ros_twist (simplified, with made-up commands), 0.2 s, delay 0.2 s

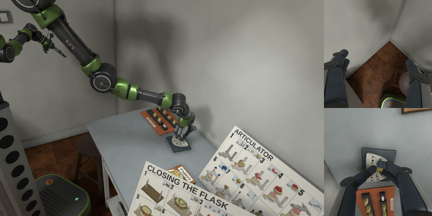R 408 -726 69, -4 2 -100, -85 53 4, 3, tips 0 -11 144, 12 6 145, -12 12 146. L 610 415 183, 57 20 -80, 21 -97 -9, 126, tips 0 75 145, 12 -74 147, -12 -74 147. Base. Camera -471 -998 849, 75 35 -56, 47 -88 9

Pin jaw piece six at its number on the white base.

right_twist: {linear: {x: -0.001, y: 0.005, z: -0.014}, angular: {x: 0.00, y: 0.00, z: 0.00}}
right_gripper: {position: 0.000}
right_thumb: {thumb_x: 0.000, thumb_y: 0.000, thumb_z: 0.000}
right_index: {index_x: 0.000, index_y: 0.000, index_z: 0.000}
right_middle: {middle_x: 0.000, middle_y: 0.000, middle_z: 0.000}
left_twist: {linear: {x: 0.000, y: 0.000, z: 0.000}, angular: {x: 0.00, y: 0.00, z: 0.00}}
left_gripper: {position: 0.126}
left_thumb: {thumb_x: 0.000, thumb_y: 0.000, thumb_z: 0.000}
left_index: {index_x: 0.000, index_y: 0.000, index_z: 0.000}
left_middle: {middle_x: 0.000, middle_y: 0.000, middle_z: 0.000}
cmd_vel: {linear: {x: 0.000, y: 0.000}, angular: {z: 0.00}}
